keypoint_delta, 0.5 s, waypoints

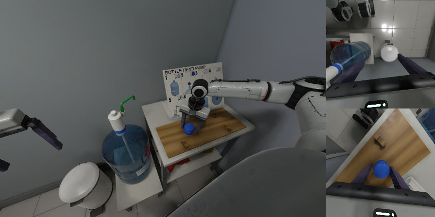R 146 484 377, 0 100 0, -84 0 54, 69. L -432 354 169, 0 100 0, -87 0 -50, 128. Base. Head -30 41. Camera 509, 0 66 75, 100 0 0

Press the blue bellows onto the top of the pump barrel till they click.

R500499500480500513520500487 L500500500 B500500500 E500500
